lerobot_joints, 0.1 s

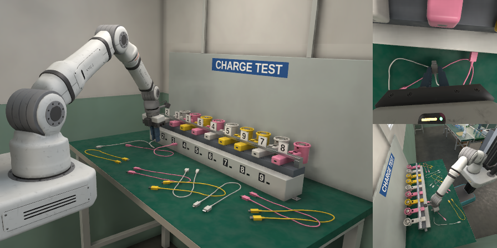R joints -23 56 77 -5 39 27, 695 251 52, 16 0 -99, -1 -100 -1, 15. Torso joints 533. Base. Camera -268 -822 472, 72 66 -23, 68 -73 2
{"j1.pos": -22.6, "j2.pos": 56.0, "j3.pos": 76.7, "j4.pos": -5.1, "j5.pos": 39.1, "j6.pos": 27.0, "grip.pos": 14, "t1.pos": 533.4, "forward.pos": 0.0, "left.pos": 0.0, "turn_left.pos": 0.0}

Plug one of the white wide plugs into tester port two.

{"j1.pos": -22.1, "j2.pos": 57.7, "j3.pos": 73.2, "j4.pos": -6.4, "j5.pos": 41.4, "j6.pos": 34.8, "grip.pos": 0, "t1.pos": 533.4, "forward.pos": 0.1, "left.pos": 0.0, "turn_left.pos": 0.0}
